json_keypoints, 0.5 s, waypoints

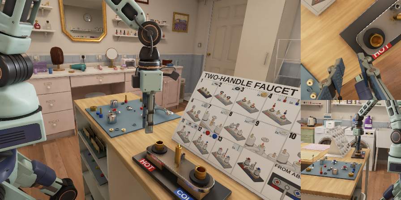R 385 -259 108, 0 -1 -100, -35 -94 1, 31. Base. Camera 90 -685 362, 55 77 -31, 82 -57 3
{"arm": {"points": [384.5, -257.9, 227.6, 393.6, -235.3, 107.4, 375.8, -282.9, 107.8]}, "base": [0.0, 0.0, 0.000]}

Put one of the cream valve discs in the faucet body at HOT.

{"arm": {"points": [373.5, -95.0, 168.2, 390.3, -75.9, 48.2, 357.7, -114.9, 48.2]}, "base": [0.0, -0.1, 0.000]}
